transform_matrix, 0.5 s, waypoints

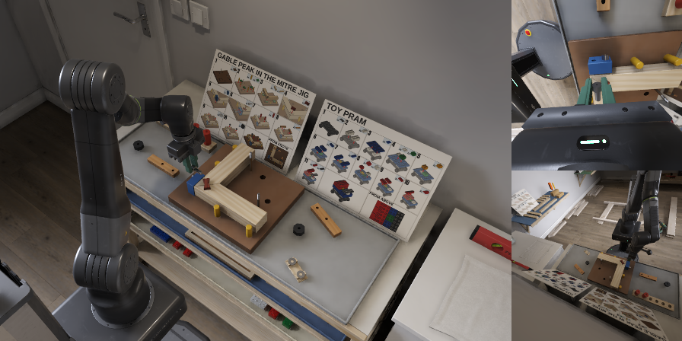R 471 110 158, 0 -9 -100, 100 0 0, 16. Base. Camera -173 -611 1226, 53 39 -75, 59 -80 0
matrix: 0.004 1.000 0.002 0.471 0.996 -0.004 -0.086 0.110 -0.086 0.002 -0.996 0.158; gripper: 0.016
base: 0.000 0.000 0.000

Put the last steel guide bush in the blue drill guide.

matrix: 0.004 1.000 -0.005 0.466 0.995 -0.004 -0.095 0.178 -0.095 -0.005 -0.995 0.096; gripper: 0.000
